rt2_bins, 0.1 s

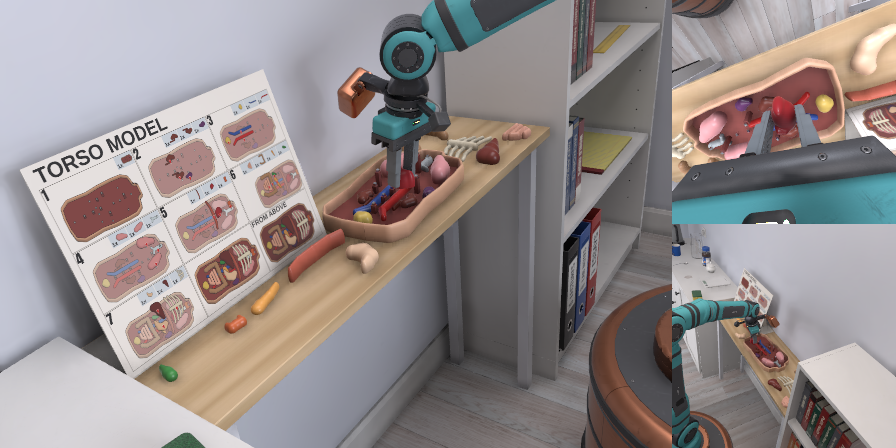R 628 45 836, 14 -7 -99, 47 88 1, 31. Camera 411 1032 1292, 29 -83 -47, -96 -26 -13

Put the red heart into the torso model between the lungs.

0 129 104 128 126 126 104 189
